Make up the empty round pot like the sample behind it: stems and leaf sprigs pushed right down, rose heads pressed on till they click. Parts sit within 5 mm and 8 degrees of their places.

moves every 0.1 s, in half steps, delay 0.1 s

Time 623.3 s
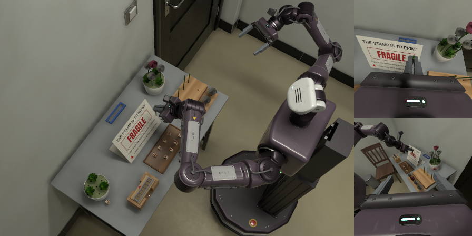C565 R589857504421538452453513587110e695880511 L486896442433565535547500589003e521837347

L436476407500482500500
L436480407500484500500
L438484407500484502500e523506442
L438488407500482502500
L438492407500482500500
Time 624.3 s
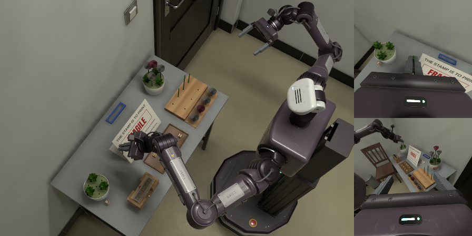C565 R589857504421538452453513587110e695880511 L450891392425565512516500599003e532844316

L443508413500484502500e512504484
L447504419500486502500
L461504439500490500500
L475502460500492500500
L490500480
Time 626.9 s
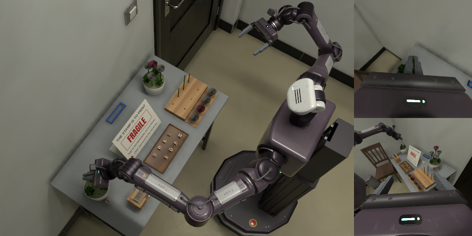C565 R589857504421538452453513587110e695880511 L415898364424565502502500600003e530847319

L500540498
L502530498e498504506
L502522500e496500508
L502522500
L502528500
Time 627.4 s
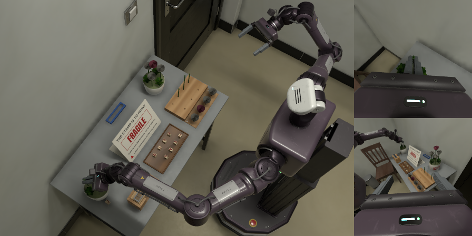C565 R589857504421538452453513587110e695880511 L413908363424564502502500600003e529849321

L502530500
L502526500
L502520498
L502514498
L502506500
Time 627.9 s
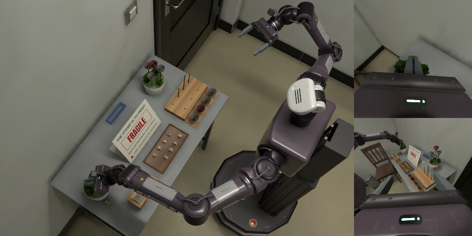C565 R589857504421538452453513587110e695880511 L413916363424565502502500600003e528851321

hold
hold
hold
hold
hold
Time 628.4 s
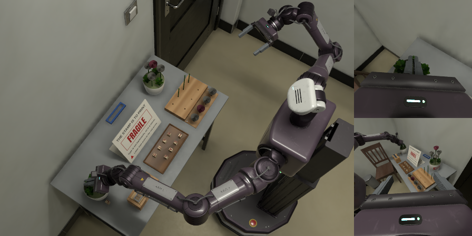C565 R589857504421538452453513587110e695879511 L413916363423564502502500600003e528851322

L502498500500500500500
hold
hold
hold
L502498500500500500511
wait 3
L502498498
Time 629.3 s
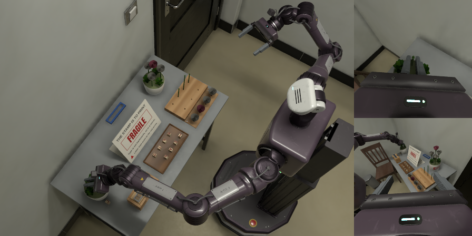C565 R589857504421538452453513587110e695880511 L413916363423564501502501600014e528851322

L512490498
L530478500502500500500
L550464509502502500500
L568458525
L577468549500506500500
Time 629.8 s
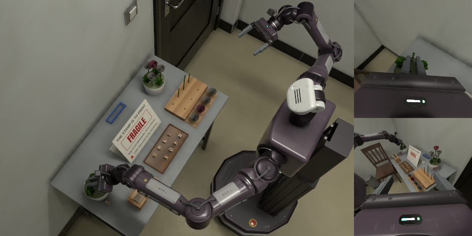C565 R589857504421538452453513587110e695880511 L419912364424564502503500600014e531850316

L573486571500512500500
L571498585498516498500
L569502589498514498500
L569502589500514500500e484488518
L569502587500514500500e484488522
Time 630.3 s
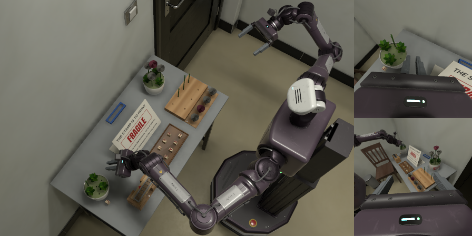C565 R589857504421538452453513587110e695879511 L439908382424565510513500599014e534850313

L569500587500514500500
L569502587500514498500
L569502587500514498500
L569500587500514498500
L569500587500514500500e473486552
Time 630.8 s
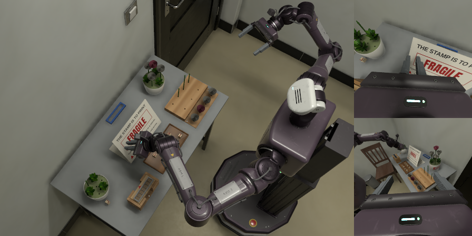C565 R589857504421538452453513587110e695880511 L458909406427565519526500597014e529848320

L569502587500514500500
L569500585500512500500
L569502585500512498500
L569502585500514498500
L569502585500514500500e483490576
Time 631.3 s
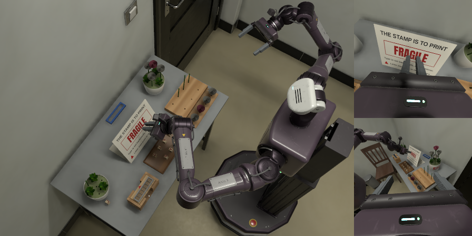C565 R589857504421538452453513587110e695880511 L478910430430565528538500593014e522846337

L569500585500514500500e485490584
L571500585500514500500e489496586
L571500585500514498500e495496586
L569500585500514498500
L569500585500514500500
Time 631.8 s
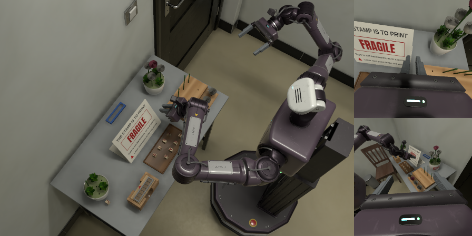C565 R589857505421538452453513587110e695880511 L497910454435566537550500587014e519844359

L569502583500512500500
L563508581500512500500
L555520577500514500500
L533538559502510500500
L509556536e509524536
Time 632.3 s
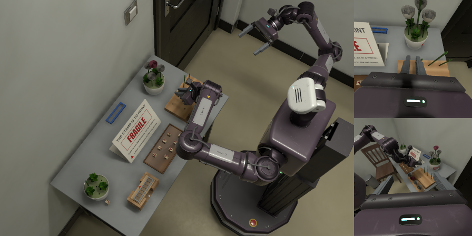C565 R589857505421538452453513587110e695880511 L515913477440566545560501580014e523846382

L492558518
L490546508
L492526502
L498508498
hold
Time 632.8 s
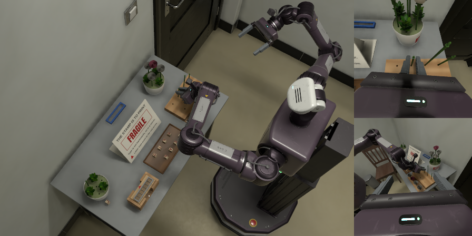C565 R589857504421538452453513587110e695879511 L515926483441566546561500579014e524851387

hold
hold
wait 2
L498498496
hold
hold
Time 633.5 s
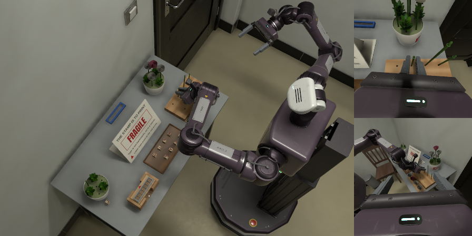C565 R589857505421538452453513587110e695879511 L515926483441566546562500579014e524851387

L502498496500500500486
hold
hold
hold
hold
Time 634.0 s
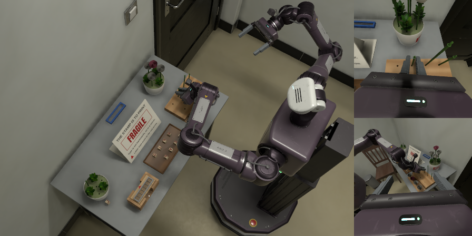C565 R589857505421538452453513587110e695879511 L515926483441566546562500579013e524851387

hold
hold
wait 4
L500476498
L500452496
L496426490
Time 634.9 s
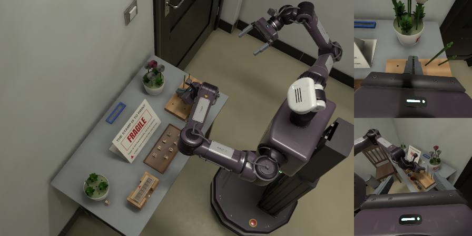C565 R589857505421538452453513587110e695879511 L515924483441566546562500579003e524851387

L492414478
L477424450500496500500
L463446425500494500500
L453462409500494500500
L450474403500492500500e490486408
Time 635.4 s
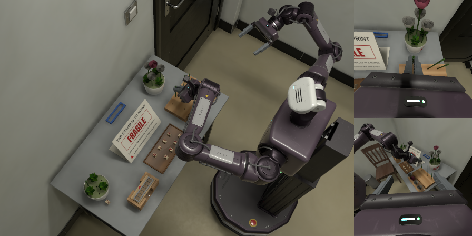C565 R589857505421538452453513587110e695880511 L510905473440566545560500580003e521842375

L452478403500492500500e496488408
L452478405500492500500
L452478405500492500500
L450480403500492502500
L450484403500492502500
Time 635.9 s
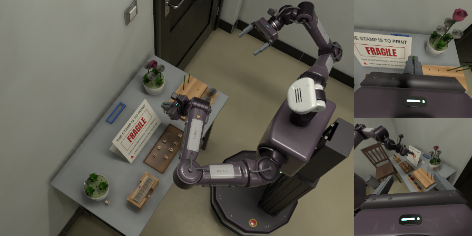C565 R589857505421538452453513587110e695879511 L495899447437566541554500584003e520841348

L450486401500492500500
L450488401500492500500
L450492403500494500500e543512413
L450496401500494500500
L452496401500492500500
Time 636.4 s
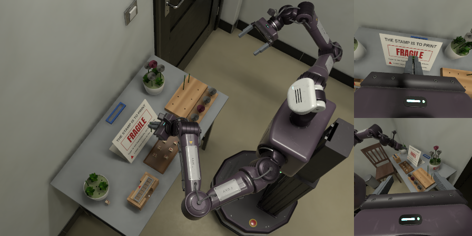C565 R589857504421538452453513587110e695880511 L481896421434566536548500588003e529845321

L452500403500492502500
L450504403500492502500
L450506401500492500500
L452508403500492500500
L452512403500492502500
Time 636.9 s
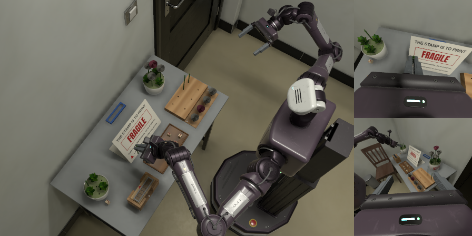C565 R589857504421538452453513587110e695879511 L467896395431565531542500591003e543852303

L452512403502492502500
L452514403502492500500
L452512405500492500500
L455512409500494500500
L459510419500494502500
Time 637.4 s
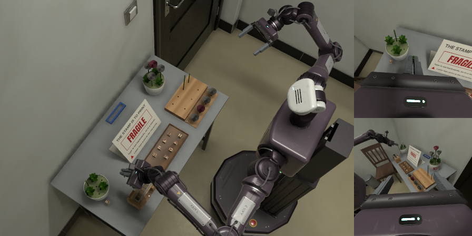C565 R589857504421538452453513587110e695879511 L452900368429565526535500594003e553855295

L471508436
L481504458500496500500
L492500480
hold
hold
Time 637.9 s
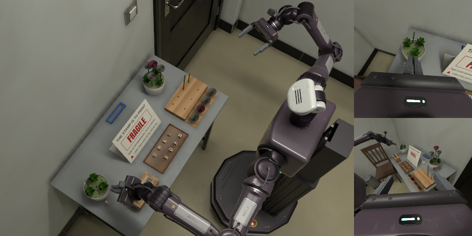C565 R589857504421538452453513587110e695879511 L444902354428565524531500595003e556856293

hold
hold
L504498500
L504498502
L504498502
hold
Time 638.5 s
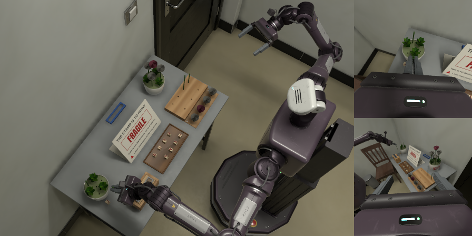C565 R589857504421538452453513587110e695879511 L445902354428565524531500595003e556856293

hold
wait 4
L480500498
L456502499
L434502499
L424504497
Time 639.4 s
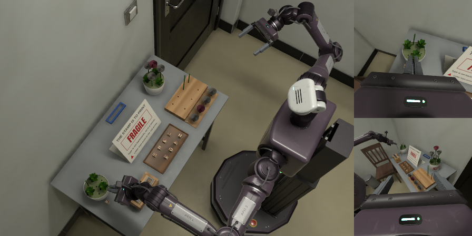C565 R589857504421538452453513587110e695879511 L440903354428565524531500595003e552855295

L440510497500500502500
L464516499
L486518498
L498520498e490496508
L502522500e494496506
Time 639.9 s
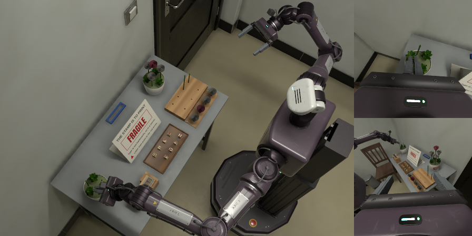C565 R589857504421538452453513587110e695880511 L426907354428565524531500595003e543854302

L502526502e494500506
L504530500e494504504
L502526500e492504504
L502522500e492504506
L502514498e494502504
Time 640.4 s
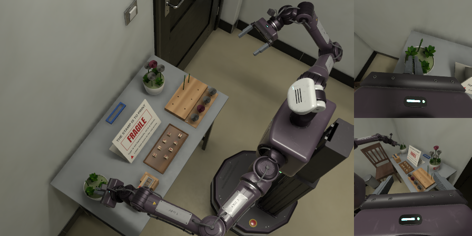C565 R589857504421538452453513587110e695879511 L426914354428565524531500595003e542854303

Le494500504
L504502500
hold
hold
L502498500500500500500
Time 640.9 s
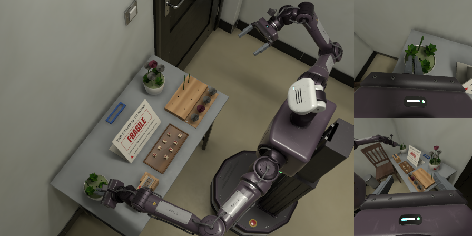C565 R589857504421538452453513587110e695879511 L426916354427564524531500595003e542854303

hold
hold
hold
L502498500500500500511
hold
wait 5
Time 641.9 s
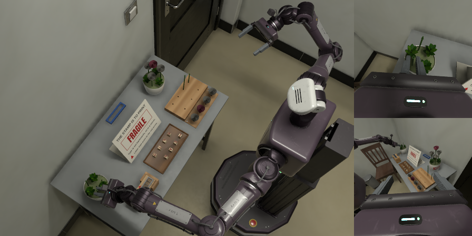C565 R589857504421538452453513587110e695879511 L426916354427564524531500595014e542854303

L516488496
L534476491
L554462501500502500500
L570458523500504498500
L575472553500506498500
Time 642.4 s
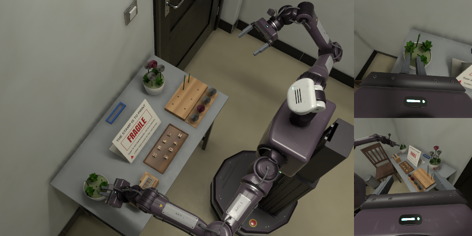C565 R589857504421538452453513587110e695879511 L435910354428564524532500595014e548854299

L567492579500508500500
L562502593500508500500
L562502595500510500500
L564502593500510500500
L566504591500508500500
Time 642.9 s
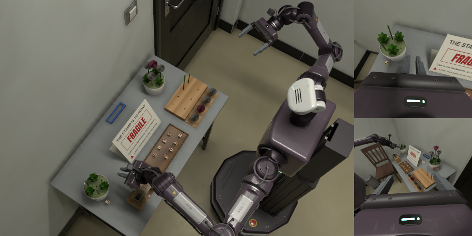C565 R589857504421538452453513587110e695879511 L453909376430565530539500592014e550855297

L564504593500508500500
L562502593500510498500
L563504591500510498500e459490537
L563502591500510500500
L563502591500510500500
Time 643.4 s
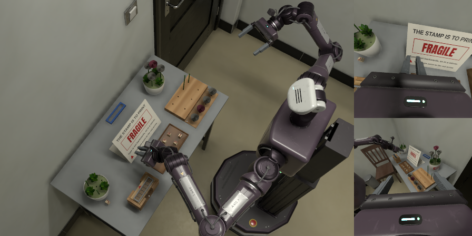C565 R589857504421538452453513587110e695879511 L471910401433565535547500588014e542853303

L564506593500508500500
L561504591500508500500
L561502591500510500500e447490575
L563502591500510500500e451488585
L563502591500508500500e454488597
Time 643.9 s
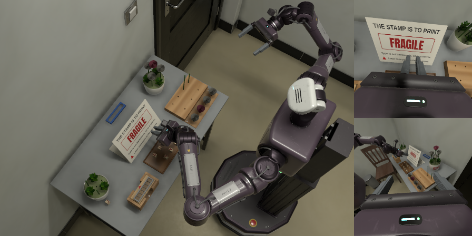C565 R589857504421538452453513587110e695879511 L488911427436565541554501584014e529851320

L563504591500508500500e462492603
L563502591500510500500e468496605
L563502591500510498500e474498608
L563504589500508498500e486500610
L561504589500508500500e494502610
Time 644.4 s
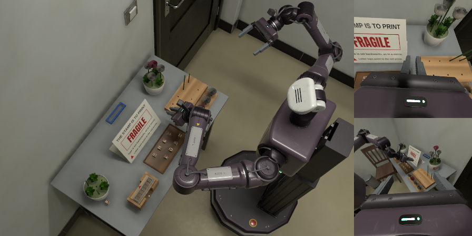C565 R589857505421538452453513587110e695879511 L506913452440566546561500579014e519849348

L561502589500510500500
L563502589502510500500
L563502589502508500500
L561502589500508500500
L561502589500510500500
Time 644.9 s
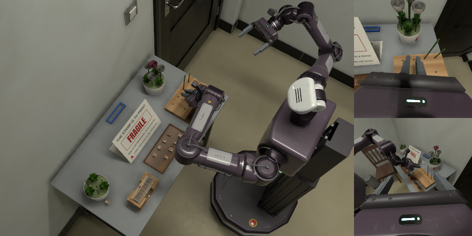C565 R589857505421538452453513587110e695879511 L523914477444565551568500574014e521851377

L553510587500510500500e533508581
L539520583500508500500e535508573
L513532570e529514554
L487542554502502500500e519518534
L475540534
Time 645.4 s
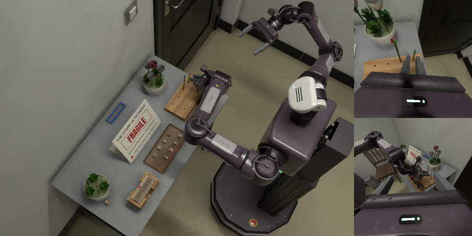C565 R589857505421538452453513587110e695879511 L533920500447566554572501570014e530854398

L474532520
L484516510
hold
hold
hold
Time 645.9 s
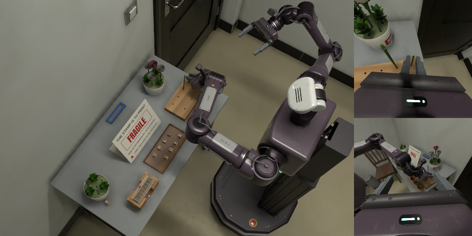C565 R589857505421538452453513587110e695879511 L529926505448566554572500569014e532856401

hold
hold
L500498496
L498498494
hold
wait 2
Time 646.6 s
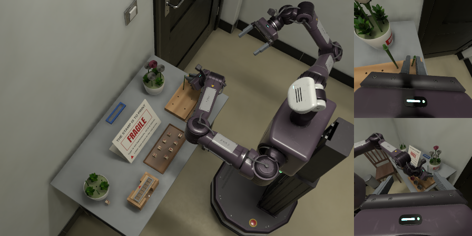C565 R589857505421538452453513587110e695879511 L528926504448565555572500569014e532856401

L502498498500500500486
hold
hold
hold
hold
hold
